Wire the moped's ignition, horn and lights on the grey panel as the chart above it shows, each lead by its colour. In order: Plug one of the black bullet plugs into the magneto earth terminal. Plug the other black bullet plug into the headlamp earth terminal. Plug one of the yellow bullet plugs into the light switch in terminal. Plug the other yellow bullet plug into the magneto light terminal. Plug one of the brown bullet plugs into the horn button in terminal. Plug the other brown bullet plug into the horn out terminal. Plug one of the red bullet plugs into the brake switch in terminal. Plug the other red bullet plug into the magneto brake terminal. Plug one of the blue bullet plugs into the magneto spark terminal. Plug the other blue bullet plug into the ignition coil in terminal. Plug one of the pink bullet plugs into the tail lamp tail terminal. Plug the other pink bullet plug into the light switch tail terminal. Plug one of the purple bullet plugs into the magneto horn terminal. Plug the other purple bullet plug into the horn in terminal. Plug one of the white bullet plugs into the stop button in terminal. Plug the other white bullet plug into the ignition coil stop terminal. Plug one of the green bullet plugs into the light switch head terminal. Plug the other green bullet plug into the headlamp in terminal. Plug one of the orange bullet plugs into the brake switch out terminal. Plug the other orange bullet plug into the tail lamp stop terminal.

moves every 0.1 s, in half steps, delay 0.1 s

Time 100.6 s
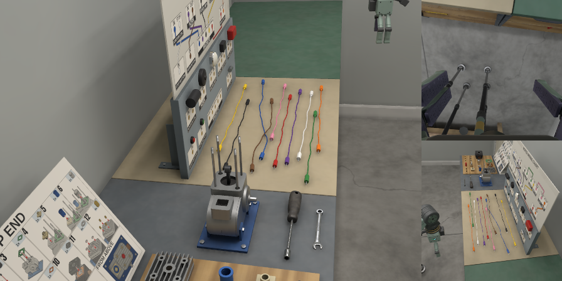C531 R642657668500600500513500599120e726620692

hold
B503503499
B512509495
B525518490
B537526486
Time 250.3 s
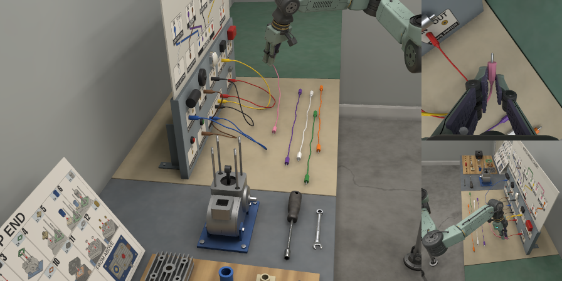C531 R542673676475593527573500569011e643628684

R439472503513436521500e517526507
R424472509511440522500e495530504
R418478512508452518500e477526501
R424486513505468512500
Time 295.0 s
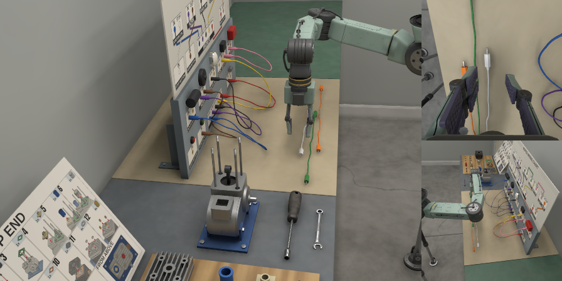C531 R553685561500600499403500523044e582633646

hold
hold
R501512498500500500476
R502526496500498500500
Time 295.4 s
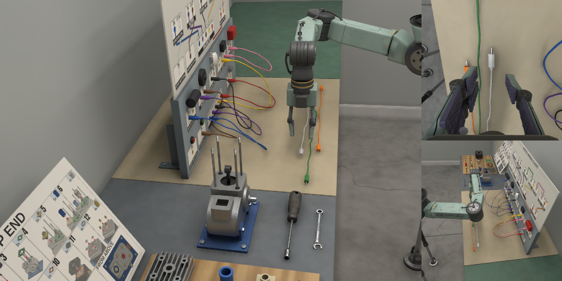C531 R554686560500600500402500521044e581633646

R502544496
R499554497
R499550497e497524501
R500538500e502514505
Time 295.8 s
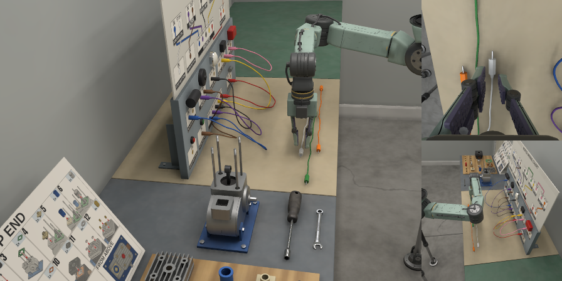C531 R554695560501600500402501520020e581638645

R500522500499500502500
R500510500
hold
hold
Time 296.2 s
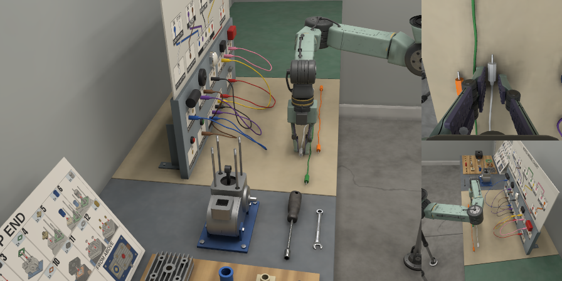C531 R554699559500600500402500520020e581640646

R500500500500500500480
hold
hold
hold
hold
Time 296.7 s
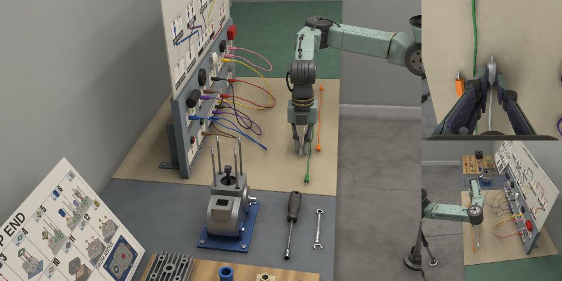C531 R554699559500600500402500520013e581640646

hold
hold
hold
hold
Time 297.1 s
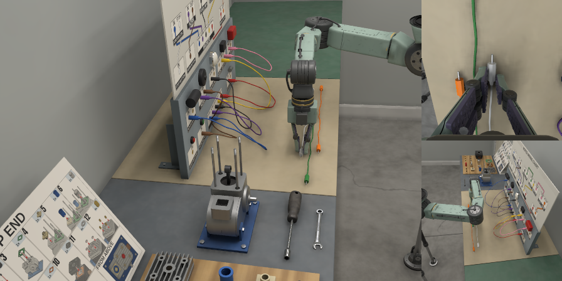C531 R554699559500600500402500520012e581640646

hold
R500492500
R500480500
R500454500497506501500
R497432496495516502500
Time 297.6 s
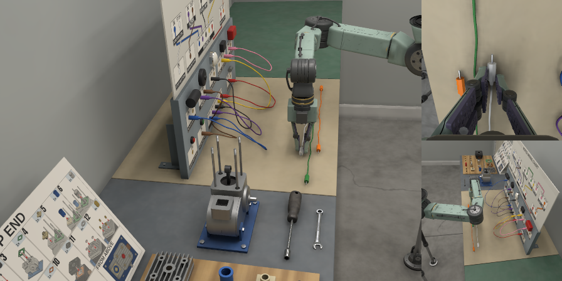C531 R554696559500600500402500520012e581638646

R486436483488536505500e505472503
R474458468483554506500e501482498
R465484456478566511500e497496496
R463500452477568512500e495500493
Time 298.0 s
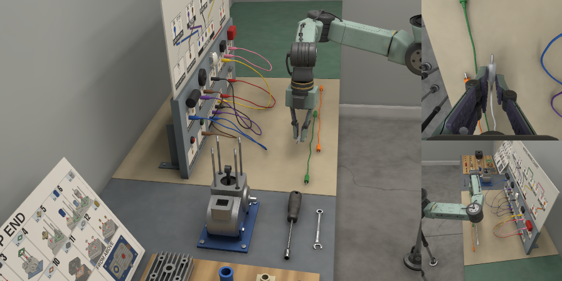C531 R550685555495599491412500548012e581635646

R462506454480568516500
R462506454482568520500
R463508455485568524500
R462508454486568525500
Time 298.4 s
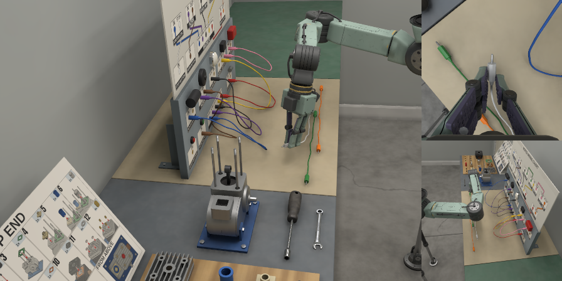C531 R543686546477596485445500583012e579634641

R461508455491568525500e472480439
R454508459493568526500e470480426
R432510469495564525500e471486420
R407512483499558522500e474498424
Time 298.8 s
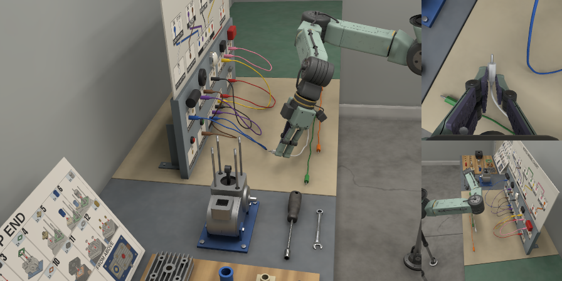C531 R535688538458590493484500599012e574631631

R392514502500540516500e482506446
R392514518501524510500e489514471
R394512526501514507500e493518484
R404512525500508504500e494512485
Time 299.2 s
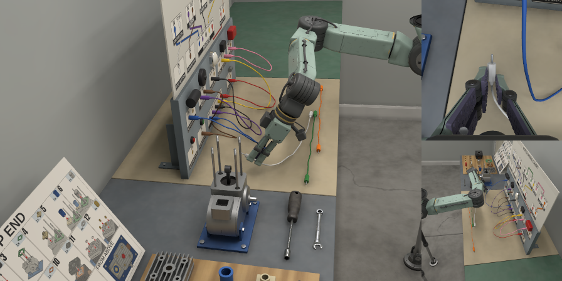C531 R512691538448585509516500599012e570633618

R411512524501506503500
R419510522501506503500
R428508519501506503500
R437508518501504503500
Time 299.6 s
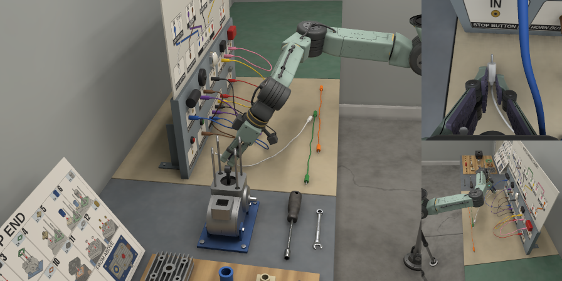C531 R496693542447584512521500598012e569635615

R454506513501504503500e498506487
R472504510e499500493
R486500504
hold
